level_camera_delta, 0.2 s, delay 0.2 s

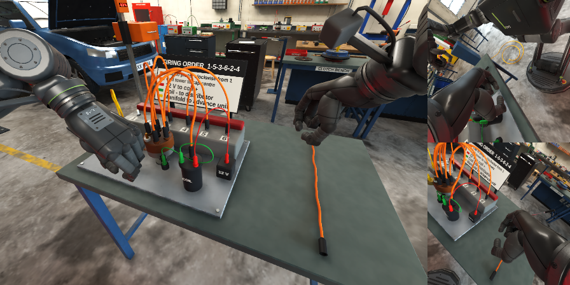R 170 199 288, -23 97 0, 3 1 100, 7, tips 18 31 106, 18 63 108, 6 43 74, -10 40 66, -21 39 59. L -175 258 242, 4 100 7, -88 0 47, 7, tips 18 -31 106, 18 -63 108, 6 -43 74, -10 -40 66, -22 -39 60. Base. Head 0 30. Camera 501, 0 59 80, 100 0 0

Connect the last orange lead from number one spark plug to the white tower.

R500500501500500500501t500500500i500500500m500500500r500500500l499500499 L500500501t500500500i500500500m500500499r500500499l500500500 B509391556 E499501
